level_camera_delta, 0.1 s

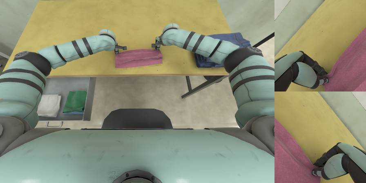R 137 508 482, 1 100 -3, -12 3 99, 0, tips 12 32 105, 18 43 106, 4 42 106. L -137 508 452, 1 100 -3, 11 -3 -99, 0, tips 13 -33 105, 18 -42 105, 3 -40 106. Base. Head 0 63. Camera 1322, 0 95 32, 100 0 0

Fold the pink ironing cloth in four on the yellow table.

R501499500500500500501t505537479i497476487m501487492 L500499500500500500500t505466480i498522487m502513492 B500500500 E500499
